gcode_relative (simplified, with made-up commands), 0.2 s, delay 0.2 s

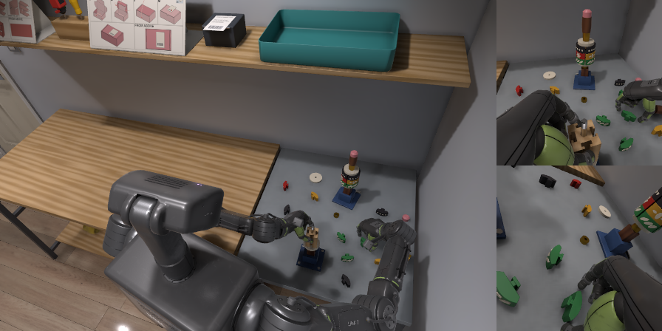R 574 -271 785, -3 2 -100, 60 80 0, 34, tips 15 13 124, 15 81 125, 6 43 74, -10 40 66, -22 39 59. L 429 -117 927, 18 -56 -81, -96 -30 0, 19, tips 15 -23 125, 15 -70 126, 6 -44 66, -10 -42 59, -21 -41 53. Base. Camera -127 -337 1889, 55 43 -72, 53 -84 -11

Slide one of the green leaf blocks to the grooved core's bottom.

T1 G91 G1 X0.0 Y0.0 Z0.0 A0.0 B0.0 C0.0 S26.9
T1 M100 (thumb) -0.1 5.0 0.0
T1 M100 (index) 0.0 -4.8 0.0
T2 G91 G1 X0.0 Y0.0 Z0.0 A0.0 B0.0 C0.0 S15.5
T2 M100 (thumb) -0.2 4.1 0.9
T2 M100 (index) -0.8 -3.2 1.2
